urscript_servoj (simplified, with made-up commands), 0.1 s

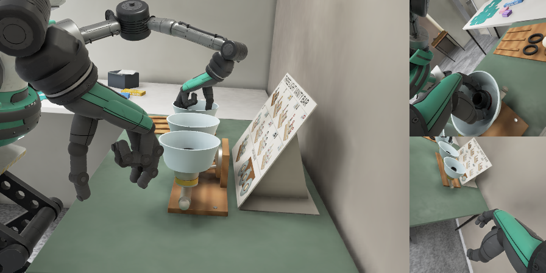R joints 111 100 -73 104 116 -83 -35, 424 -441 232, 1 -1 -100, 74 67 0, 62, tips 14 8 124, 23 85 125, 6 85 126, -10 40 66, -22 39 60. L joints 128 38 -122 78 121 -115 -166, 503 279 130, -1 0 -100, 94 -33 -1, 43, tips 16 -16 125, 24 -74 125, 6 -74 125, -10 -43 56, -22 -41 51. Torso joints 158. Base. Camera 534 -945 457, 0 95 -30, 100 2 6
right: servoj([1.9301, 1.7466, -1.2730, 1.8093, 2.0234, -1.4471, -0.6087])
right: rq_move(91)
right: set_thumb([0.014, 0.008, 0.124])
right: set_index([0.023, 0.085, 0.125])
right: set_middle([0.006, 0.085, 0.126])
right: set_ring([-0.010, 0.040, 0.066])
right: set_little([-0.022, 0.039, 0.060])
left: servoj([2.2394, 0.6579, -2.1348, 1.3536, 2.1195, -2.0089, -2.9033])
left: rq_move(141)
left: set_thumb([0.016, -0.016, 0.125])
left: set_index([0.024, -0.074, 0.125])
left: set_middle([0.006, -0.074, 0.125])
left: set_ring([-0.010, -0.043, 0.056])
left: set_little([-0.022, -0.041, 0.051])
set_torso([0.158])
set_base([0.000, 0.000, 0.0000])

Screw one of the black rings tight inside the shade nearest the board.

right: servoj([1.9304, 1.7464, -1.2721, 1.8092, 2.0233, -1.4476, -0.6081])
right: set_thumb([0.015, 0.008, 0.124])
right: set_ring([-0.010, 0.041, 0.065])
right: set_little([-0.021, 0.039, 0.060])
left: servoj([2.2387, 0.6593, -2.1353, 1.3541, 2.1167, -2.0064, -2.9035])
left: rq_move(179)
left: set_thumb([0.016, -0.039, 0.120])
left: set_index([0.023, -0.064, 0.124])
left: set_middle([0.006, -0.065, 0.122])
left: set_ring([-0.011, -0.042, 0.056])
left: set_little([-0.021, -0.041, 0.051])
set_base([0.000, 0.000, -0.0002])
